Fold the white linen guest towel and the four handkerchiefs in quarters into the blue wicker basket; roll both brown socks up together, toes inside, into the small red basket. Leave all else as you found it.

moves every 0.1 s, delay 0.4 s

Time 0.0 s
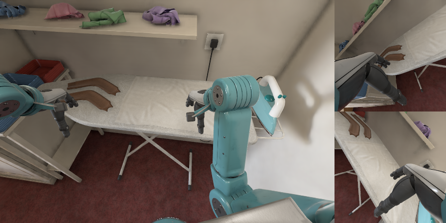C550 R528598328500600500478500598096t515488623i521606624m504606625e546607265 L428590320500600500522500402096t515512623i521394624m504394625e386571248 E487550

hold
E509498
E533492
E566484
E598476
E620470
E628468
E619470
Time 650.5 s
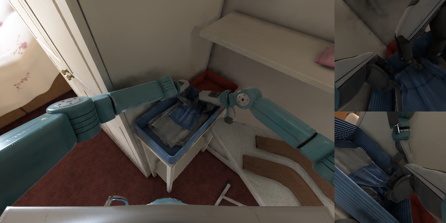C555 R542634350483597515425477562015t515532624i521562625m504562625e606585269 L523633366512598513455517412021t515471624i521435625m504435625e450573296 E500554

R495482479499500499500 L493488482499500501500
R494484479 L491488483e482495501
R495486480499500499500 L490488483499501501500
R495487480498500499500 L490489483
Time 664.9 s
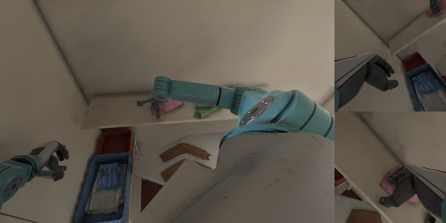C546 R491628373501600493479508598053t515513624i521580625m504582626e567577335 L418617304499599511533510406021t515471624i521435625m504435625e410588206 E451546

R501503490509500502500
R501503490510500502500
R501503491511500502500
R501504492511500503500m500499499
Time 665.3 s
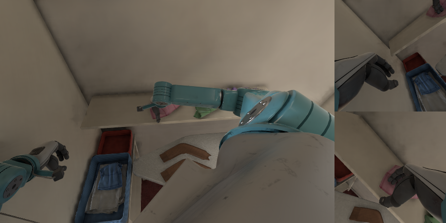C546 R492629368501600496479504598052t515513624i521580625m504581626e569577334 L418617304499599511533510406021t515471624i521435625m504435625e410588206 E451546

R500504492511500503500
R500505493511500502500m500500499
R501505493511500502500m500501500
R501504493511500503500
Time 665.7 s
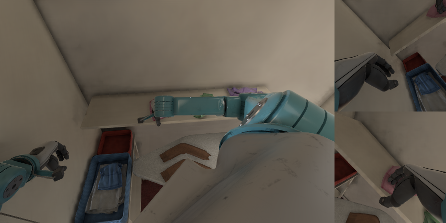C546 R492630365499600509479491597052t515513624i521580625m504580626e572579331 L418617304499599511533510406021t515471624i521435625m504435625e410588206 E451546

R501504493510500503500
R500504493510500502500
R500504494511500502500
R501504494511500502500
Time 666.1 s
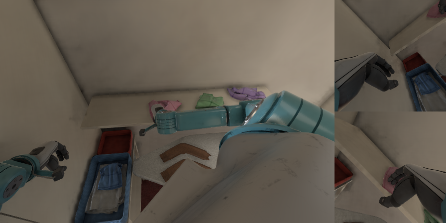C546 R492631362495596528480472594052t515513624i521580625m504580625e573583327 L418617304499599511533510406021t515471624i521435625m504435625e410588206 E451546

R501503494511500502500
R500502494511500502500
R500503495510500502500
R500503495509500502500
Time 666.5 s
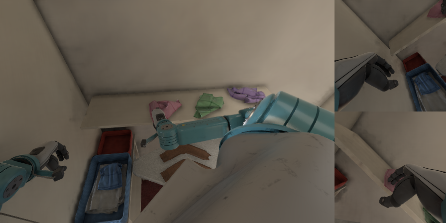C546 R492633360491590543481456588052t515513624i521580625m504580625e574587323 L418617304499599511533510406021t515471624i521435625m504435625e410588206 E451546

R501501496508500502500
R501501497506500501500
R500501499504500501500
hold
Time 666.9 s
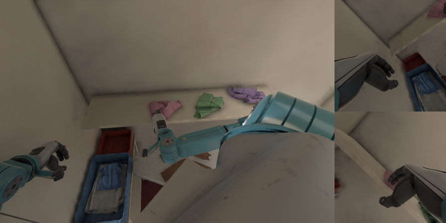C546 R492634358488582556482442580052t515513624i521580625m504580625e573591319 L418617304499599511533510406021t515471624i521435625m504435625e410588206 E451546

hold
R500500502
R501500505
R501500506
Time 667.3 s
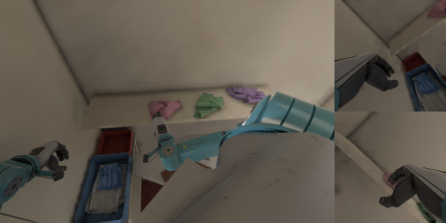C546 R492634357487576564484435574052t515513624i521580625m504580625e573593317 L418617304499599511533510406021t515471624i521435625m504435625e410588206 E451546

R501500506
R500501506
R500501506
R501500505
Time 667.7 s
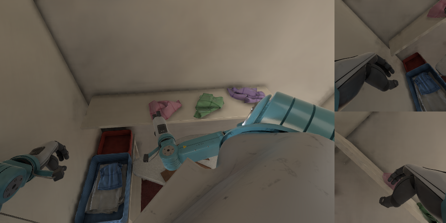C546 R492634357486575564484434574052t515513624i521580625m504580625e573593317 L418617304499599511533510406021t515471624i521435625m504435625e410588206 E451546

R501500505
hold
hold
hold
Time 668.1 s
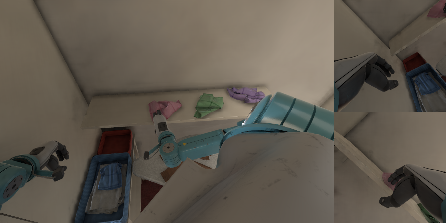C546 R493634360486575564484434574052t515513624i521580625m504580625e573592318 L418617304499599511533510406021t515471624i521435625m504435625e410588206 E451546

hold
R500502500
R500504500
R500505500
R500506500500500501500
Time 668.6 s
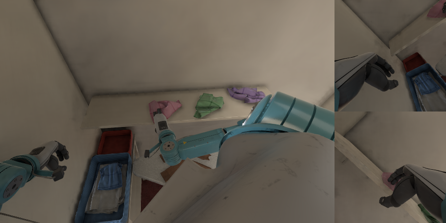C546 R493634362486575564484434574052t515513624i521580625m504580625e573592318 L418617304499599511533510406021t515471624i521435625m504435625e410588206 E451546

R500506499
R500500500500500500500
Rm500497500
hold
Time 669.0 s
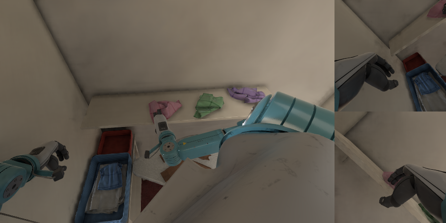C546 R493636362486575564484434574053t515513624i521580625m504581625e573592318 L418617304499599511533510406021t515471624i521435625m504435625e410588206 E451546

R500500500m500497500
hold
hold
R500501499
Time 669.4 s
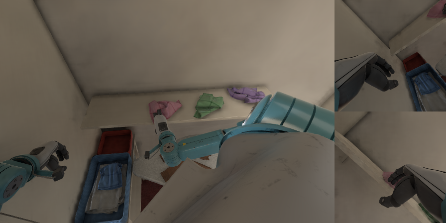C546 R493636362486575565484434573053t515513624i521580625m504582625e573592317 L418617304499599511533510406021t515471624i521435625m504435625e410588206 E451546

R500501498m500497500
R500501496
R501500495
R501500494
R501501494
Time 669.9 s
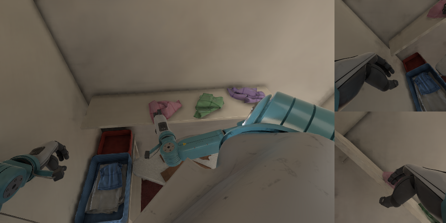C546 R493636362486575565484434573053t515513624i521580625m504581625e573592317 L418617304499599511533510406021t515471624i521435625m504435625e410588206 E451546

R500501493
R500501493
R501501494499500500500m501496500
R501501495
